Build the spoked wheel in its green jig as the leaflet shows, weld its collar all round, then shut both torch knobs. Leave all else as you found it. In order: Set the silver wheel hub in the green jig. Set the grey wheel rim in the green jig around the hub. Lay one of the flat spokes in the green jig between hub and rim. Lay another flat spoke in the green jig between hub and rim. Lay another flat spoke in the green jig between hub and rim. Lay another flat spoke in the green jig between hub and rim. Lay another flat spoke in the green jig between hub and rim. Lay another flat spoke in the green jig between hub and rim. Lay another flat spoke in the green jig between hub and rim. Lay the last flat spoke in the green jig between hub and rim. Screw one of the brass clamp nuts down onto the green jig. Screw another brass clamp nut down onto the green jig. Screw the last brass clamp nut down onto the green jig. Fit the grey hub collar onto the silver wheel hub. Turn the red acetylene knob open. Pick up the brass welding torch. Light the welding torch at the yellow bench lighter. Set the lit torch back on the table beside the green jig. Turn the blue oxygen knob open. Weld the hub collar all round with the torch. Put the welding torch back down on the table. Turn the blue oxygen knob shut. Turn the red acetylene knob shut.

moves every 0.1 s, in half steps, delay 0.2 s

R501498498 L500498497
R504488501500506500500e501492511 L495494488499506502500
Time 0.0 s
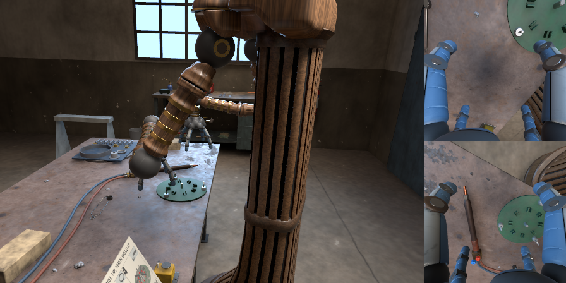C518 R476653697500600500458500409195t500390679i609500679m500609679r391500679e577592673 L430664589500600500542500591195t500610679i610500679m500390679r390500679e445602486

R510476506500516500500e509478523 L487484473499516502500
R518458516500526500500e517464536 L475472452497528503500
R526442522500538500500e523452544 L466462436495540506500
R530432526500544500500e525446548 L461456426493546505500
R530430529500546500500e525440548 L459456422493546505500
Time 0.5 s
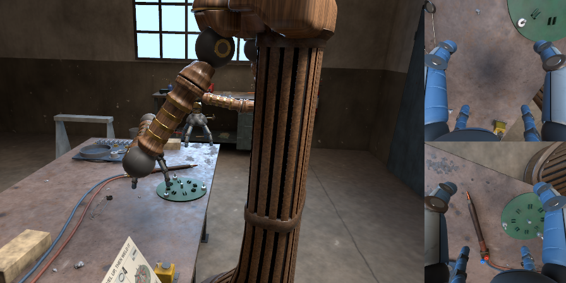C518 R479647700500600500445500417195t500390679i609500679m500609679r391500679e580587678 L426660582497600498556503583195t500610679i610500679m500390679r390500679e441599481

R529430531500548500500e525436548 L456456422492546506500
R530430529498548499500e523432547 L456454422490548505500
R530430529497546500500e525428545 L458454424492548503500
R530430529499546502500e524422542 L458454424493548505500
R530430529500546500500e526418541 L457456421493548505500
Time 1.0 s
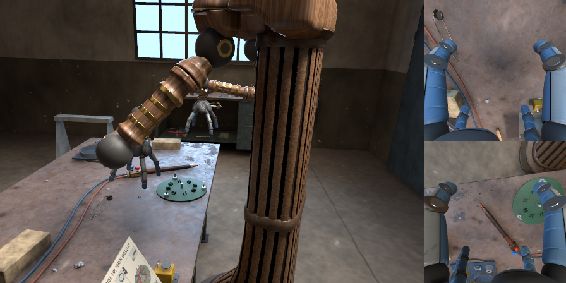C518 R487628708500600500413500450195t500390679i609500679m500609679r391500679e588571690 L413648562489599495586512549195t500610679i610500679m500390679r390500679e427583463

R529430528498546499500e521424534 L457456421493546505500
R530430529498546499500e519430527 L456456422492546506500
R530430529500546500500e521432521 L458456424492546506500
R530430529500546500500e519446514 L459454422493546505500
R530430529499546502500e519440514 L459454422493546505500
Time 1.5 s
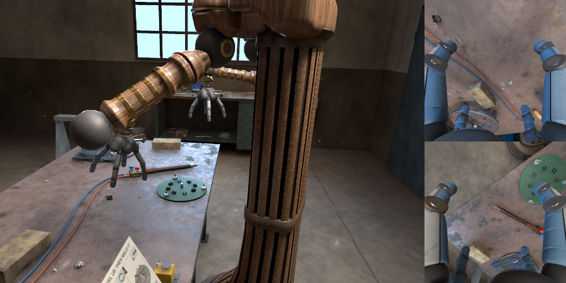C518 R495609717500600501400500493195t500390679i609500679m500609679r391500679e597550699 L401636541481598495598519504195t500610679i610500679m500390679r390500679e420560442

R530432529499546502500e521436513 L457456421492548506500
R530430529500546500500e515454507 L459456422493548505500
R529430528498546499500e508462507 L457456421493546505500
R529434528498544499500e513438509 L456456422495546506500
R524444524500536500500e515434507 L456454422495546506500
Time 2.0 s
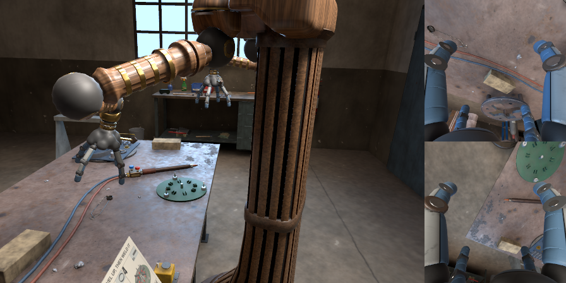C518 R503590725500600500408500538195t500390679i609500679m500609679r391500679e604535701 L388623520474597499588523458195t500610679i610500679m500390679r390500679e422534422

R518458516500526500500e510460504 L459454422493546508500
R512476508500516500500 L459456422493546508500
R506490502 L458458424493546505500
L466464436495540503500
L474472454497528503500
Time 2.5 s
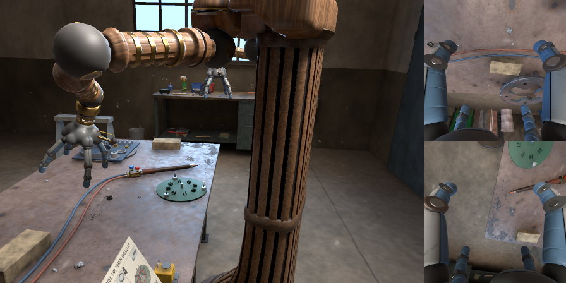C518 R508578730500600500421500561195t500390679i609500679m500609679r391500679e607523702 L376611500469595506559524423195t500610679i610500679m500390679r390500679e434509407

L485482471497516503500
L495494488499506502500
hold
hold
hold
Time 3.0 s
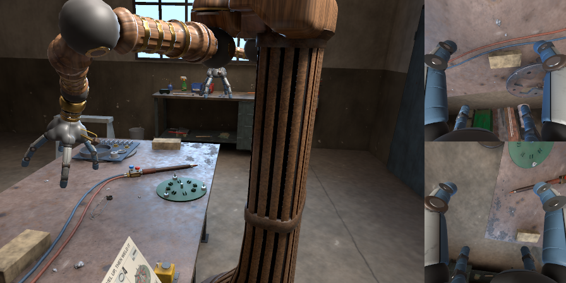C518 R508578730500600500421500561195t500390679i609500679m500609679r391500679e607523702 L370606491469595510543523412195t500610679i610500679m500390679r390500679e441497402

hold
L504498498
R504498498 L505498497
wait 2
R503498497
hold
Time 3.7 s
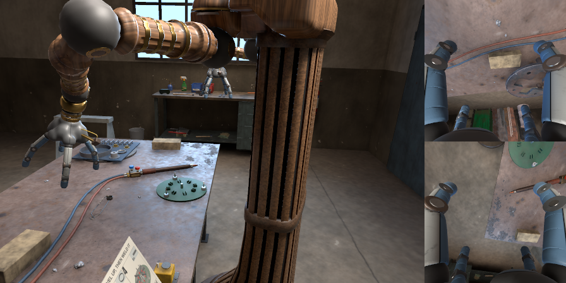C518 R508578730500600500421500561195t500390679i609500679m500609679r391500679e608523702 L371606491469595509543523413195t500610679i610500679m500390679r390500679e441497402

B500500501
B498497507
B494492517
B490486528
B486481538
B483477548
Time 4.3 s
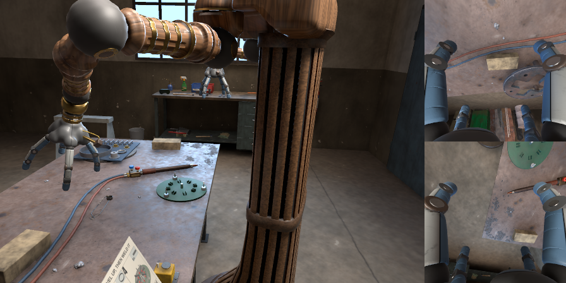C518 R503578729500600500419500558195t500390679i609500679m500609679r391500679e606523704 L374607486469595508546523414195t500610679i610500679m500390679r390500679e446497401

B480473557
B478469564
B477466569
B476464573
B475463576
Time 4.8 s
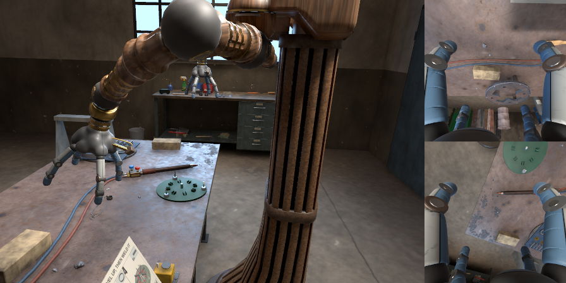C518 R481578726500600500408500540195t500390679i609500679m500609679r391500679e587523722 L406606461468595502563523426195t500610679i610500679m500390679r390500679e490497393

B475463577
B475463576
B476464573
B477467569
B479470563
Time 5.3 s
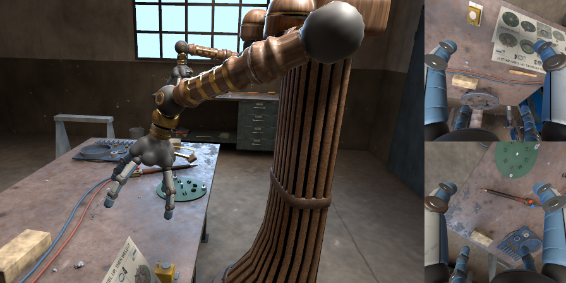C518 R448578713500600500400500509195t500390679i609500679m500609679r391500679e547523743 L460606438469595492583523449195t500610679i610500679m500390679r390500679e567497401

B481473555
B484478547
B488483537
B491488526
B495493515
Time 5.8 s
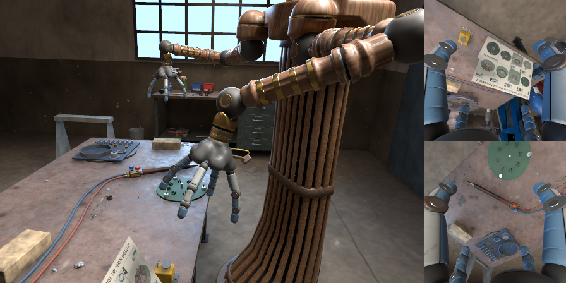C518 R431579701500600500400500490195t500390679i609500679m500609679r391500679e524523748 L494606432471595486591523466195t500610679i610500679m500390679r390500679e604498414

hold
L503500497
hold
hold
hold
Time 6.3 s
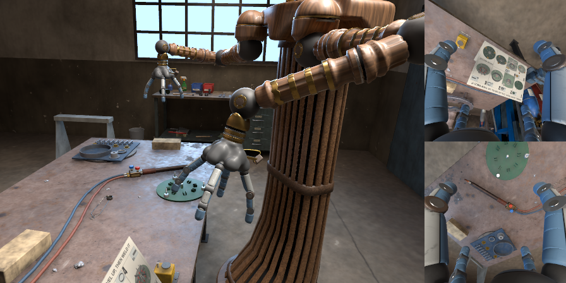C518 R428579697500600500401500486195t500390679i609500679m500609679r391500679e517523748 L501606431471595485592523469195t500610679i610500679m500390679r390500679e614497419

hold
hold
hold
hold
hold
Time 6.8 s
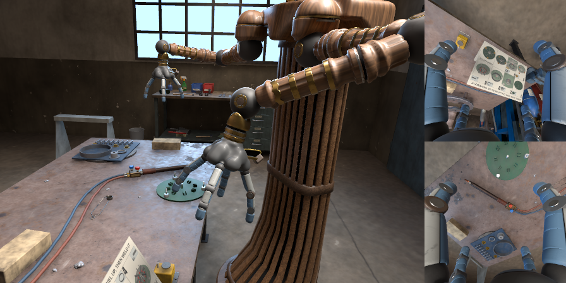C518 R428578697500600500401500486195t500390679i609500679m500609679r391500679e518523748 L501606432471595485592523469195t500610679i610500679m500390679r390500679e614497419

hold
B498498501
B496495501
B494491502
B492488503
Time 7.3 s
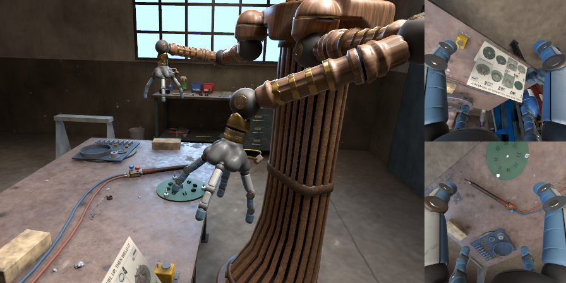C518 R428578698500600500401500486195t500390679i609500679m500609679r391500679e518523750 L502606432472595485592523469195t500610679i610500679m500390679r390500679e615497421

B489485504
B487482505
B485480506
B483477506
B481474507
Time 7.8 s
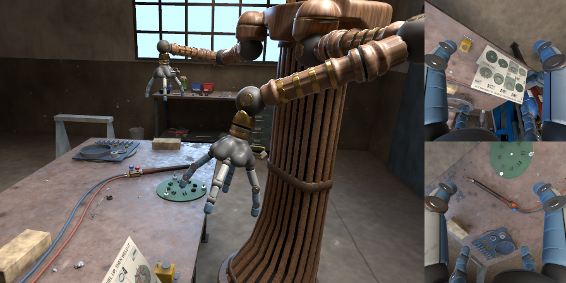C518 R429578705500600500401500485195t500390679i609500679m500609679r391500679e518523756 L507606440472595484593523471195t500610679i610500679m500390679r390500679e619497429

B479471508
B477468509
B476465509
B474463510
B472461511
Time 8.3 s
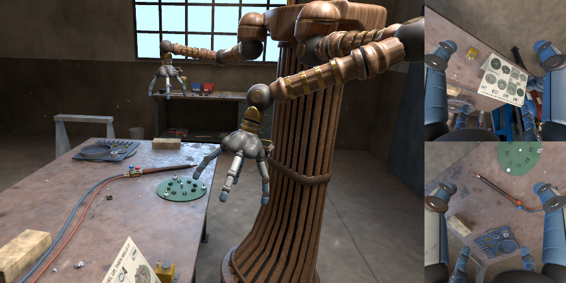C518 R431578720500600500402500482195t500390679i609500679m500609679r391500679e518523776 L517606459472595483594523474195t500610679i610500679m500390679r390500679e631497453

B470459512
B468456512
B467454512
B466452513
B464450513
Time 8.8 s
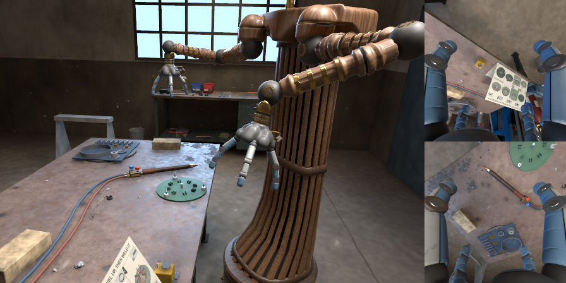C518 R432578739500600500403500478195t500390679i609500679m500609679r391500679e517523796 L529606481473595482595523478195t500610679i610500679m500390679r390500679e641497476

B463448514
B462447515
B461445515
B460444515
B460443515
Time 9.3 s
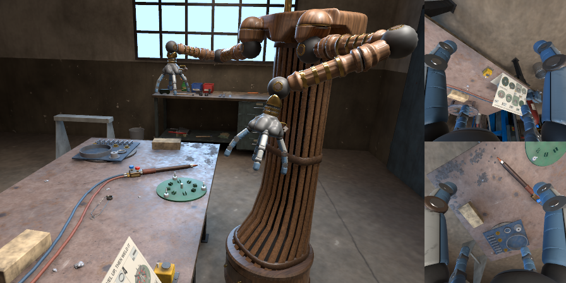C518 R433578764500600500404500472195t500390679i609500679m500609679r391500679e515523825 L544606512474595481596523483195t500610679i610500679m500390679r390500679e656497512

B459442516
B458441516
B458440516
B457439516
B457439517
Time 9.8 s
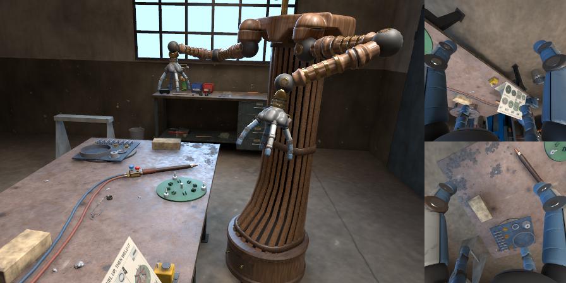C518 R432578793500600500406500467195t500390679i609500679m500609679r391500679e510523858 L558606548475595479597523489195t500610679i610500679m500390679r390500679e670497555

B457439517
B457439516
B456439516
B457440517
B458440517
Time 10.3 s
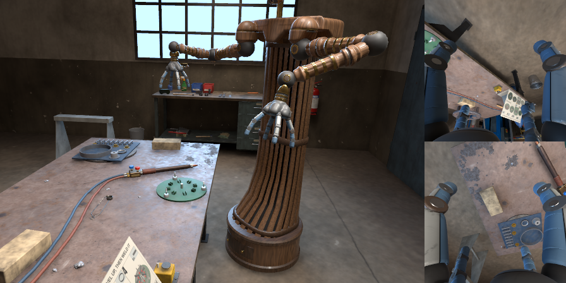C518 R429578823500600500408500461195t500390679i609500679m500609679r391500679e503523893 L570606587477595478597523495195t500610679i610500679m500390679r390500679e682497600

B458440516
B458441516
B458442516
B459443515
B460444515
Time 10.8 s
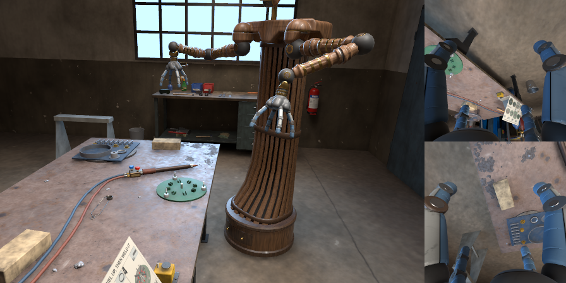C518 R425578852500600500411500455195t500390679i609500679m500609679r391500679e494523927 L581606625478595476597523501195t500610679i610500679m500390679r390500679e691497646

B462445515
B463447515
B463449514
B464451513
B466452513
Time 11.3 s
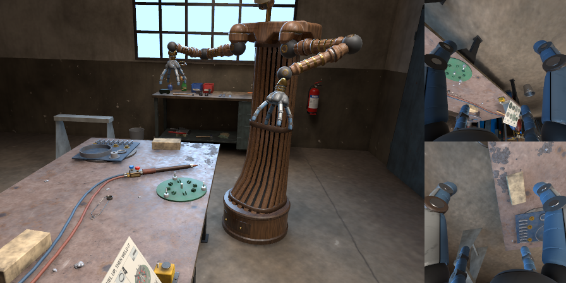C518 R419578879500600500414500450195t500390679i609500679m500609679r391500679e483523957 L588606661480595475597523507195t500610679i610500679m500390679r390500679e696497689

B468454513
B469456512
B470459511
B472461510
B474463510
